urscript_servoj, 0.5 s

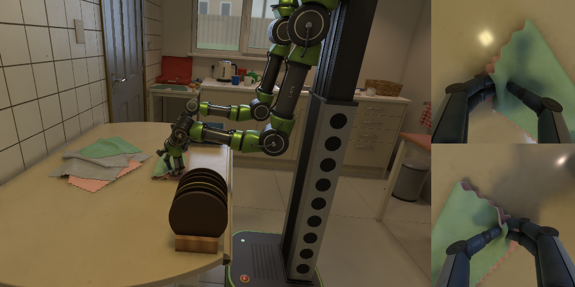R joints -5 3 92 28 -66 133, 533 -134 795, 0 0 -100, -68 -73 0, 5, tips 0 -11 139, 12 13 142, -12 11 142. L joints -11 1 94 23 -61 143, 519 97 792, 1 -1 -100, 73 -68 1, 13, tips 0 14 140, 12 -16 143, -12 -17 143. Torso joints 656. Base. Camera 305 1119 1342, 3 -93 -36, -100 -6 6
servoj([-0.0905, 0.0580, 1.6014, 0.4857, -1.1452, 2.3230]) # right
rq_move(244) # right
set_thumb([0.000, -0.011, 0.139]) # right
set_index([0.012, 0.013, 0.142]) # right
set_middle([-0.012, 0.011, 0.142]) # right
servoj([-0.1915, 0.0226, 1.6332, 0.4033, -1.0621, 2.4959]) # left
rq_move(228) # left
set_thumb([0.000, 0.014, 0.140]) # left
set_index([0.012, -0.016, 0.143]) # left
set_middle([-0.012, -0.017, 0.143]) # left
set_torso([0.656])
set_base([0.000, 0.000, 0.0000])

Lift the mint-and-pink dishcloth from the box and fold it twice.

rq_move(229) # right
set_thumb([0.000, -0.017, 0.144]) # right
set_index([0.012, 0.014, 0.145]) # right
set_middle([-0.012, 0.012, 0.145]) # right
servoj([-0.1817, 0.0088, 1.6472, 0.4093, -1.0662, 2.4851]) # left
rq_move(221) # left
set_thumb([0.000, 0.019, 0.144]) # left
set_index([0.012, -0.015, 0.146]) # left
set_middle([-0.012, -0.016, 0.146]) # left
set_base([0.000, 0.000, -0.0002])
